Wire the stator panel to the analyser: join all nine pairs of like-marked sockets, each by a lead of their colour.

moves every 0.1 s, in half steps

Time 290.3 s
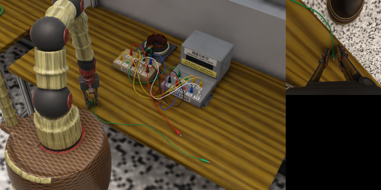C547 R440868583500600500404500473024e436700548

R502502496
hold
hold
R499482496
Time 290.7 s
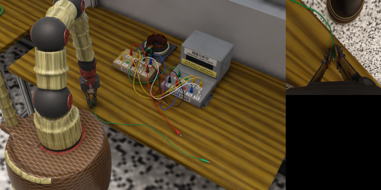C547 R440868583500600500404500474011e437700548

R499460496500500497500
R500432500498492491500
R503418500494484484500
R508414506490476474500
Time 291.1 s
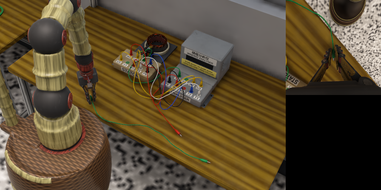C547 R440857583505600499405504468010e433691544

R514416512488472465500
R520420525486468461500
R526424535487464458500
R533432546485462457500
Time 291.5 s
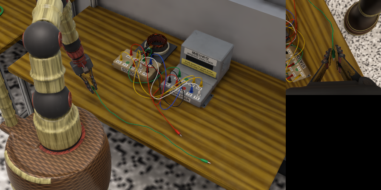C547 R442843587527596495416521451010e425685540

R538440554487462455500
R542450562487464455500
R543458566488464457500
R543466569488462457500
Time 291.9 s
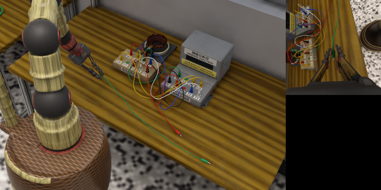C547 R450833599555584496440536429010e418688544

R544472570488462457500
R544478570488462457500
R546482572488462457500
R546482572488460457500
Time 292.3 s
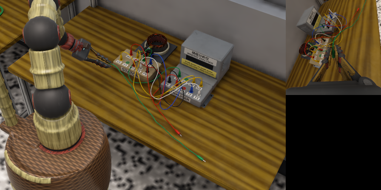C547 R460828615578562508476542412010e415698550

R544482573487460458500
R543482572487460458500
R544484570488462457500
R544492570488462457500
